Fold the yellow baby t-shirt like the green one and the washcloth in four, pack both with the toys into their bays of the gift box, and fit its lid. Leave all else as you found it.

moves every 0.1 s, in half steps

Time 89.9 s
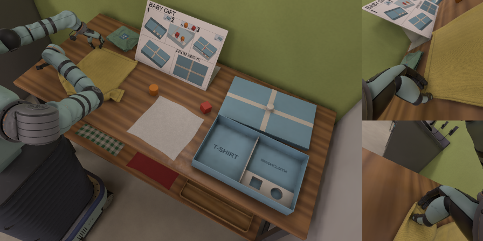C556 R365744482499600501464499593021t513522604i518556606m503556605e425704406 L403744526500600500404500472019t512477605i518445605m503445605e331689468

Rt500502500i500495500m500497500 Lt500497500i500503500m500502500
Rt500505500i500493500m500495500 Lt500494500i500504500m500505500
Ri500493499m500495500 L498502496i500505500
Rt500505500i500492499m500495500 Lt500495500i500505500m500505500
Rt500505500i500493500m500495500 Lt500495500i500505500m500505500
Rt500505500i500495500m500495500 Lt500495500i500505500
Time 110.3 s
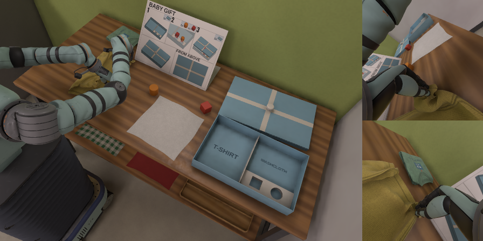C556 R448739500500600500524500597000t512534605i518542606m503541605e448691403 L432733447500600500401500516000t511467606i516456606m502459606e338702457

R488484503500506500500 L477474511
R488484503500506500500 L477474511
R486484503500506500500 L477472511
R484484505500506500500 L477472513500498502500
R486484505500506500500 L477474513
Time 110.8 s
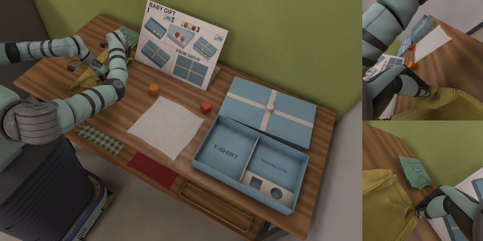C556 R445735502500600500530500595000t512534605i518542606m503541605e446689405 L426727450500600500401500515000t511467606i516456606m502459606e333700461

R486486505500508500500 L475476513
R486490505500508500500 L475482513
R484492505500508498500 L475490513
R484496505500508498500 L473498513
R488500503500508500500 L473504511
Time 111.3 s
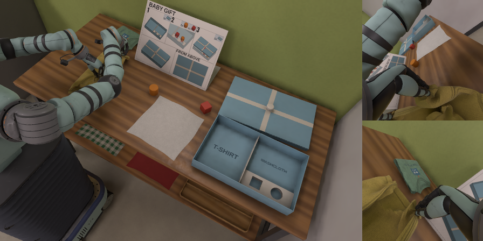C556 R441733504500600500537500593000t512534605i518542605m503541605e443688408 L420723454500600500401500515000t511467606i516456606m502459606e327699465

R488502503502508500500 L475512513
R488504503502508500500 L475518513
R488508503500508500500 L475520511
R488508503500508500500 L477522509
R488508501500506500500 L477522511
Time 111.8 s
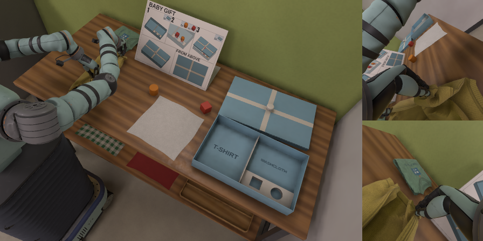C556 R438736506500600500544500590000t512534605i518542605m503541605e439688410 L413729458500600500401500515000t511467606i516456606m502459606e320702465

R488508501500504500500 L477522511
R490508501500504500500 L480520507
R492508502500504500500 L482520507
R492506502 L486518507
R494504500500502500500 L488516505e490516491
